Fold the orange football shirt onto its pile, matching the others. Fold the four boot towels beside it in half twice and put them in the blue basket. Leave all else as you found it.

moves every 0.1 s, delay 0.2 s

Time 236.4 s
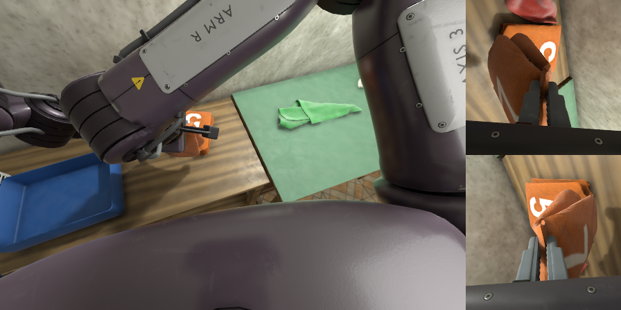C562 R466593324495579562495561421007e528504305 L435594326513578561505438578007e372560241 E490562

R501515499e495511505 L501514500500500500500e497494492
R502515500 L501514500e499498494
R502513500 L501512500e500502495
R501511500 L501511500e501502497
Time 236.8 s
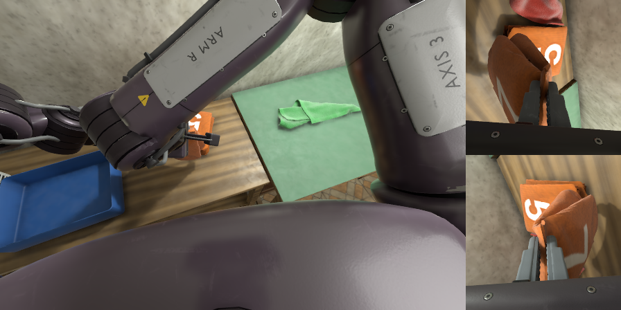C562 R466600324495579562495562421007e525507306 L435600326513579561505439579007e371558238 E490562

R501509504499500500500 L501509504499500500500e502504504
R502508509498500500500 L502507510498500500500
R503506516498500501500 L503506516498501501500
R504506520497500501500 L503506520498501501500
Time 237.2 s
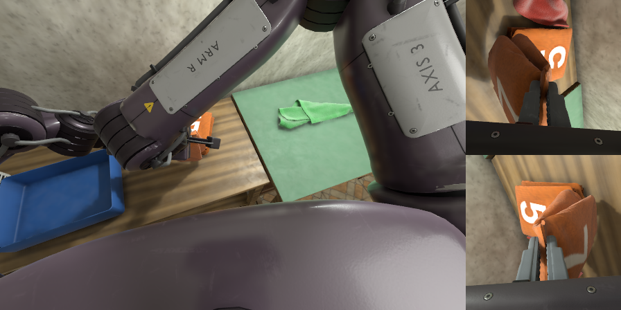C562 R466605327495580560495560420007e525509307 L435605330513580559505440580007e372561240 E490562

R504505523 L503505522498500500500
R503505523498500500500 L503505523498500500500
R502506521498500500500 L503506521498500501500e509504523
R502508519498500500500 L502506519498500501500e508498521
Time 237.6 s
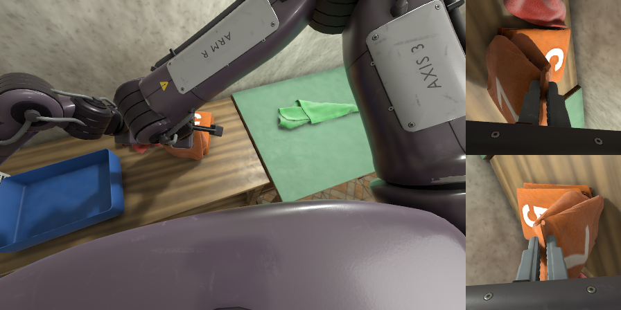C562 R467607336495582558495557418007e530511310 L436608338513582556505443582007e375566249 E490562

R502508518497500501500 L502507518498500500500e508500518
R503508516497500501500 L502508517498500500500
R503509515498500500500 L502509515498500501500
R502509515498500500500 L502509514498500501500
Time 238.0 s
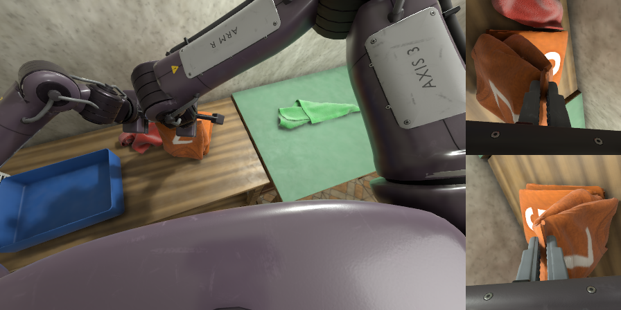C562 R467612346495584554495553416007e534514313 L436612348512584553505447584007e379566257 E490562

R502510514498500501500 L502510514498500500500
R502510513498500501500 L502509514498500500500
R502509513498500500500e500505502 L502509512498500501500
R503509512498500500500 L502508511498500501500
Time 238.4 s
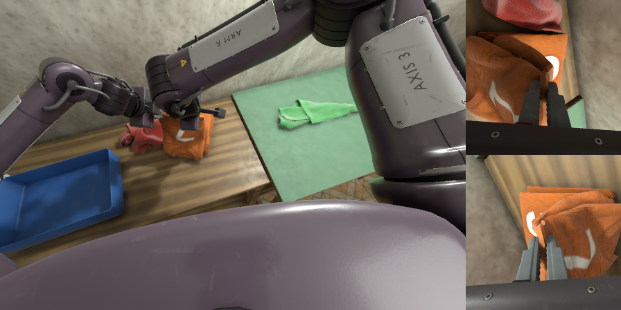C562 R468616351494586551494551414007e535518315 L437616354512586550505449586007e382568263 E490562

R502508510498500501500 L502508510498500500500
R502508509 L502508509
R502507508499500500500 L502507508499500500500
R501506506499500500500 L501506506
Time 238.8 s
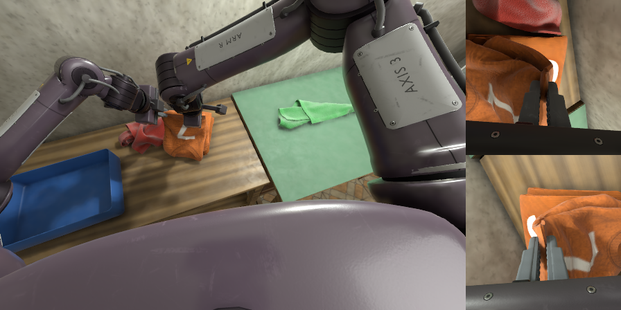C562 R468620357494587549494548413007e535521315 L437620359512587547505452587007e386569267 E490562

R501502503 L501502503499501501500
L501500500
L501498499500500500500
hold
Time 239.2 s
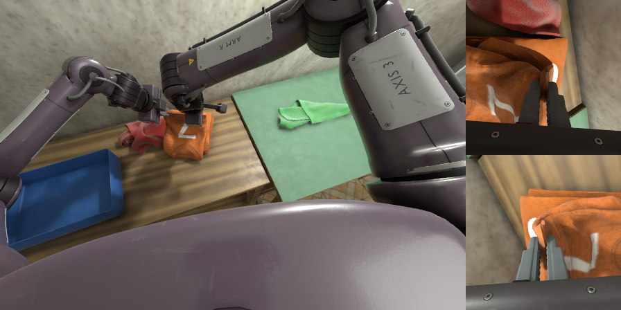C562 R468622358494588548494547412007e535522316 L437622361512588546506453588007e387570269 E490562

L501499499
hold
hold
R502499500499500500500 L502498499
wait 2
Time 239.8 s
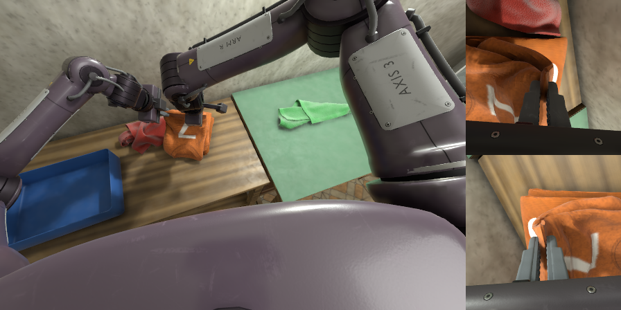C562 R468622359494588547494547412007e535522316 L437622361512588546506453588007e387570269 E490562

hold
R501502502 L501502502
R501505505499500500500 L501505506499500500500
R502507507 L501507507498500500500
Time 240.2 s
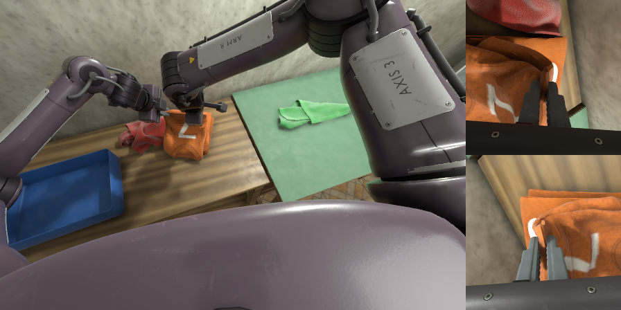C562 R468622359494588547494547412007e535522316 L437622361512588546506453588007e387570269 E490562

R502508508498500501500 L501507508498500501500
R502508509498500501500 L502508509498500501500
R502509510498501500500 L502509510498500501500
R501511510498501500500 L501510510498501500500
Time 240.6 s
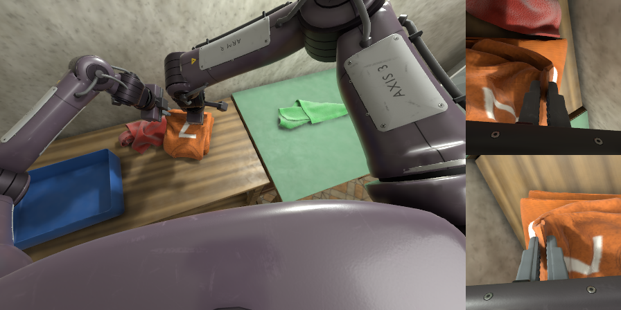C562 R468626363494589545494545411007e535525317 L438626365511589544505456589007e391570273 E490562

R501511511498500501500 L500511511498500500500
R502511511498500501500e501519504 L501511511498500501500
R503511511497500500500 L502511511498500501500
R503513511497500500500 L502512511497500500500
